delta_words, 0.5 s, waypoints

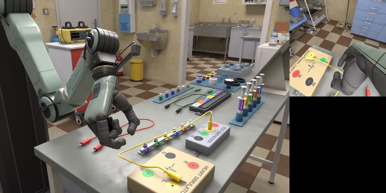R -37 292 510, 54 84 -6, -52 27 -81, 9, tips 22 36 128, 23 77 130, 8 53 90, -13 48 80. Base. Camera 375, 0 33 94, 100 -1 0

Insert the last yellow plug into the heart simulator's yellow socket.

R right 52 up 21 near 50 tipnear 5 tipleft 7 close 1t500500500i501500501m500500500r500500499 B500500500
